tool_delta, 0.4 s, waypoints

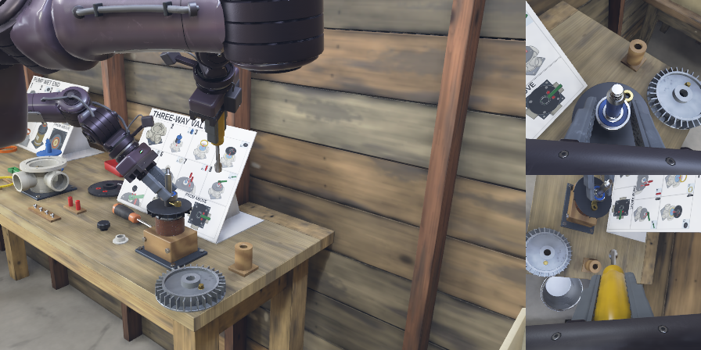R -82 227 898, -2 84 55, 35 -51 79, 26. L -208 411 1045, 71 71 -6, -9 1 -100, 38. Base. Camera 1373, 1 33 94, 100 -3 0

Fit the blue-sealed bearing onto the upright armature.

R499501501500500500474 L488499512500497499490 B500500500
